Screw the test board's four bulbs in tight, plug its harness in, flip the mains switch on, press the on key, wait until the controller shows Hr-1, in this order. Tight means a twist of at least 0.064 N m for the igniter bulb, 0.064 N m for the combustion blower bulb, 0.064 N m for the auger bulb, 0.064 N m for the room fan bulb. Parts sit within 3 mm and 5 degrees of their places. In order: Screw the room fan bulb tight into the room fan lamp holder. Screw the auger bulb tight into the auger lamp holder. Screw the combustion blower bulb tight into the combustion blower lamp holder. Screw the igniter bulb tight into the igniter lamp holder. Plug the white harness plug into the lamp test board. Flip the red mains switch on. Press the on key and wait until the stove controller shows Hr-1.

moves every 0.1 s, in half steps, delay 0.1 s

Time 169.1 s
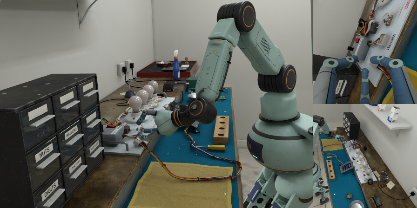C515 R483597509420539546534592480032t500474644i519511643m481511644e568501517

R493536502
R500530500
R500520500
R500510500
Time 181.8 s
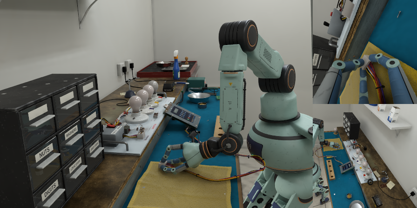C515 R504626499413541528539591487020t500490642i522507647m480506646e567516502

hold
hold
hold
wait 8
R500486500
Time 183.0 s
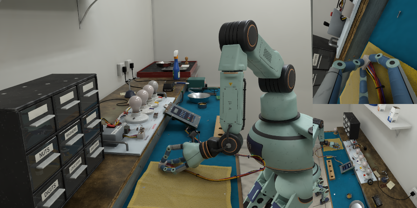C515 R504626499413541528539591487020t500490643i521507647m480506646e567516502

R500470500
R499444504499498496500
R493424510497498489500
R482414524493500475500
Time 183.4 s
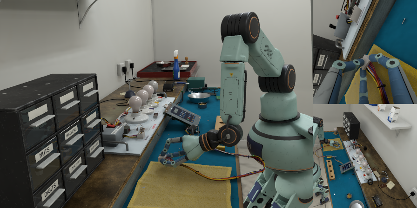C515 R503615500415545527542590487020t500490643i522507647m480506646e571504509

R474420536490500459500
R468430542488500450500
R466444542487498448500
R468458536486496450500
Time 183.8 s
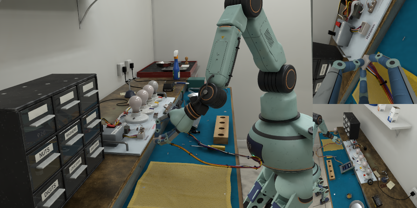C515 R497600508434572522569569479020t500490643i521507647m480506646e578486531

R468468534485496453500
R470476535487496454500
R470482535487496454500
R468488534486496452500
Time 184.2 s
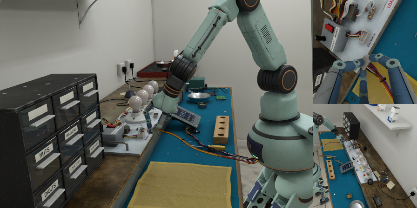C515 R492595515457590513586544476020t500490643i521507647m480506646e578484539

R468492534483496448500
R468496536481494446500
R465498537481494446500
R465498537482494450500
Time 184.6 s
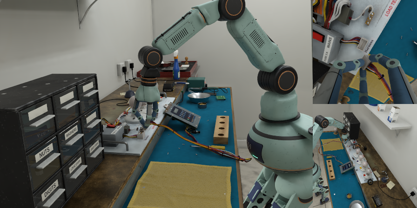C515 R485594523493600500597506475020t500490643i521508647m480506646e567490544

R468498534483496455500
R474498530487496462500
R481500519491498474500i470485482m531490482
R490500512495498484500
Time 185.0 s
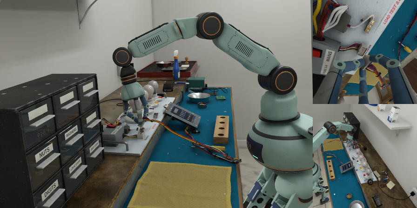C515 R479593530525596488594473479020t500491642i521509647m479505646e547510549

hold
hold
hold
Ri471484482m532491482
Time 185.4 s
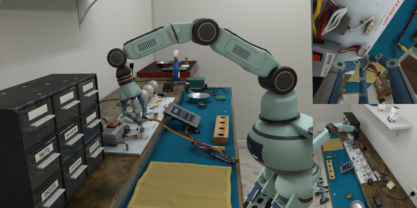C515 R479593530528595487593470480020t500491643i521509647m479505646e545512550

hold
hold
hold
hold
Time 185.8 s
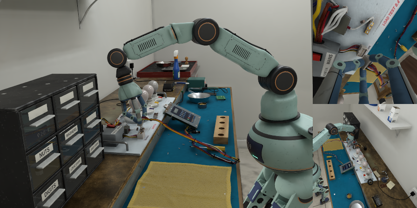C515 R479593530528595487593470480020t500490643i521508647m480506646e545512550

hold
hold
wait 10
Ri471484481m532491482
hold
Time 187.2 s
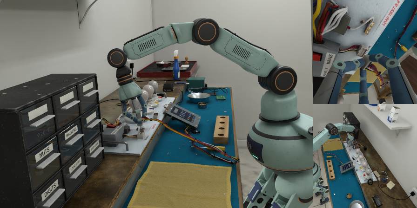C515 R479593530528595487593470480020t500490643i522508647m480506646e545512550

hold
hold
hold
hold
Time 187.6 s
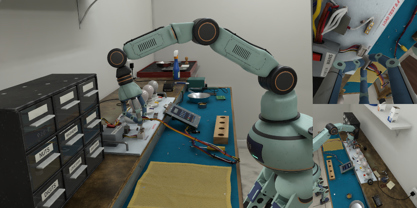C515 R479593530528595487593470480020t500490643i522506647m481507646e545512550

Ri469486481m530489482
hold
hold
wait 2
Ri468487481m530488482
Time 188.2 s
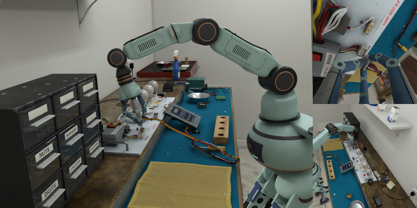C515 R479593530528595487593470480020t500490643i522506647m481507646e545512550

hold
hold
hold
hold
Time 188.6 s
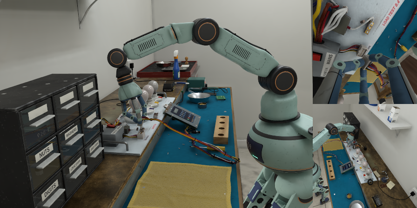C515 R479593530528595487593470480020t500490643i522507647m480507647e545512550

hold
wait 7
Ri468487481m530488482
hold
hold
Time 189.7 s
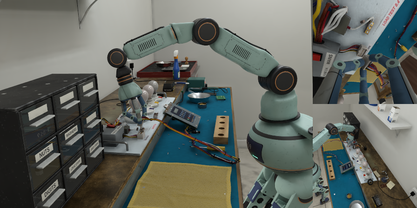C515 R479593530528595487593470480020t500491642i521508647m480506647e545512550

hold
hold
hold
hold
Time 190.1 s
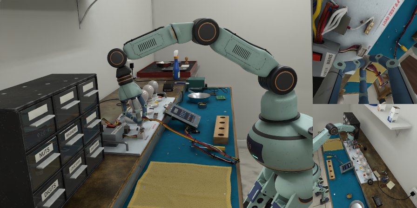C515 R479593530528595487593470480020t500491642i521509647m479505646e545512550

Ri470485481
hold
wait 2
R498506499492496498500i470484481m532490482
R498514499487490496500
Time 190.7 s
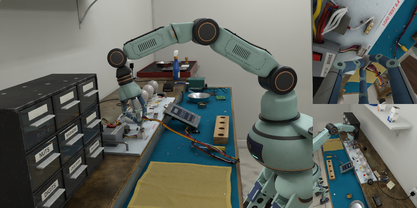C515 R479593530528595487593470481020t500491642i521508647m479505646e545512550

R497520501490492497500
R498522499
R500522500
R500520500
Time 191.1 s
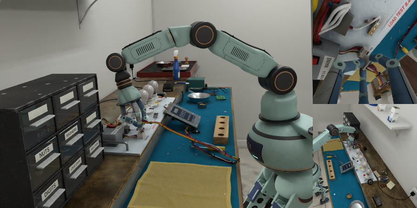C515 R479598530530594483594468486020t500491642i521508647m479506647e543515551

R499514502
R500510500
R502506501
R504502501
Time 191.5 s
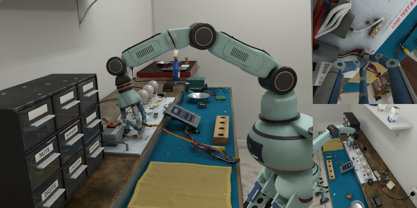C515 R479601530530594483594468486020t500491642i521508647m480506647e543516551

R505502504
R505502504t500511494i470484481m532491482
R506504502
R506504502500500500500
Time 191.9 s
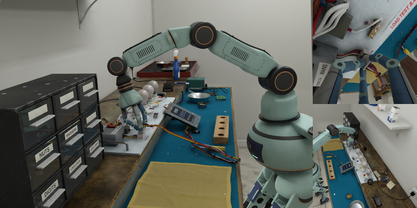C515 R480601530530594483594468486020t500491642i521508647m480506647e544515551

hold
hold
R503506503499500496500t500515491i466482476m537488477
R503508503498500493500t500525482i456477460m546482461
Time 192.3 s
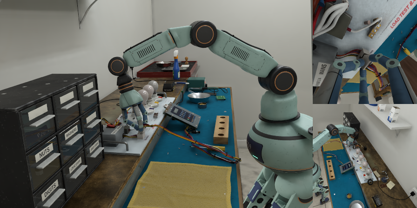C515 R480601530529594482594468486020t500490642i521508647m480506647e544514551

R499512502498500485500t500526481i455476458m547481458
R497514503497500476500
R495518503496500474500i455476457
R493520502498500474500
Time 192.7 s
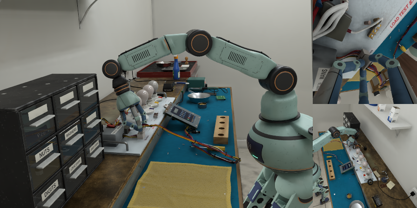C515 R479602530540590480590458487018t500492642i521507647m480506646e539522551

R496524501500500479500t500525481i454478458m546479458
R498526499504500489500
R500528500
R500530500503498497500
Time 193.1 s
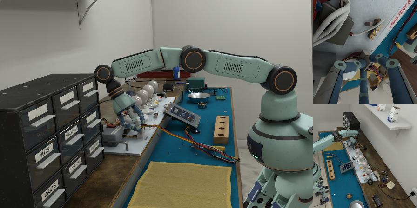C515 R478603531549585480584448486017t500494640i520508646m480507646e533538551

R502530501
R503528499
hold
hold
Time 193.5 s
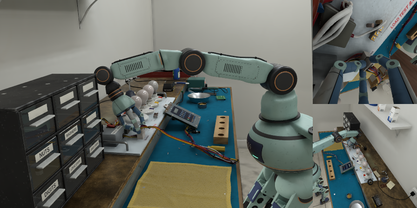C515 R478604531549585481584448486017t500495640i519509646m479505646e533541551

hold
R503514499
R500506500
R500500500
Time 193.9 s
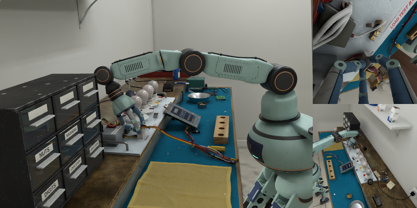C515 R478604531550585481584448486017t500494640i519509646m479505646e533541551

R500496500
hold
hold
hold
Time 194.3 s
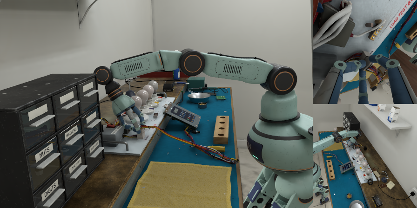C515 R478604531550584481584447486017t500494640i519508646m479505647e533541551

hold
R500500500t500512492i473487484m528488483
R500502500t500499500i499500500m501500500
Rt500498500i502501500m498501500
Rt500496500i503502500m497502500
R498496499502500507500t500486502i508505499m494506499
R501488498505500512500t500479505i508507500m495508499
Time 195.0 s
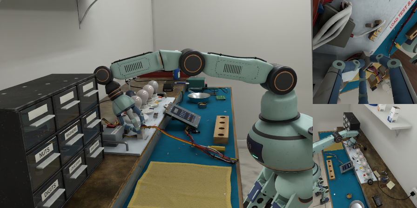C515 R478604531550585481584448486024t500491641i522510646m475506647e533541551

R503478497507500517500t500477505i504504500m498508499
R501476496508498521500t500481504i500502500m501505500
R501476496507498519500t500487502i498500500
R501482496506498514500
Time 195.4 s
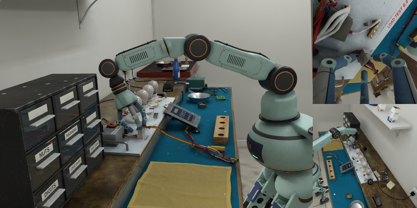C515 R478599531537592486590461483050t500464647i527515646m473515646e539523550

Rt500497501m501500500
R500498500t500502500
R500500500499500502500t500507500
Rt500508499
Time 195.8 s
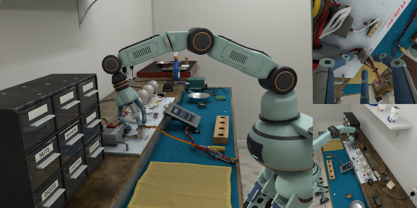C515 R478598530534593488592464483050t500462647i526515646m474515646e541520549

Rt500507499
Rt500506499i496498500m505498500
Rt500512500i490495500m510495500
Rt500511500i490495500m510494500
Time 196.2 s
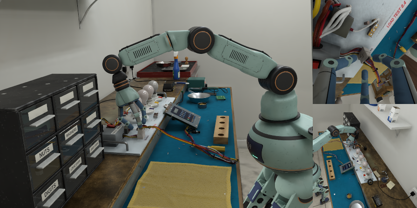C515 R478598530533593487592465483037t500473646i523513646m477513646e541520549

Rt500511500i490494500m510494500
Rt500504499i495497498m506496498
Rt500516492i480488488m520488488
Rt500503499i495497498m505497498
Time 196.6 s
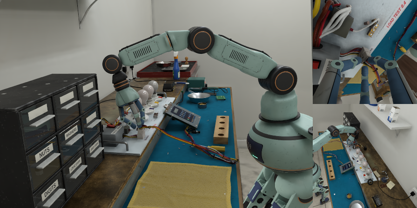C515 R478598530534593487592465483011t500485645i511507644m489506644e541520549

Rt500514493i482490489m518490489
Rt500496504i506504505m494505505
Rt500505498i493497496m507497496
Rt500495504i506504505m494505505
hold
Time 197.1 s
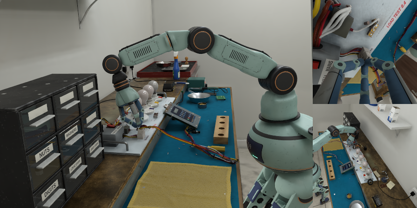C515 R478598530534593487592465483002t500490644i507504643m493504643e541520549

hold
Rm497502501
Ri501501500
hold
hold
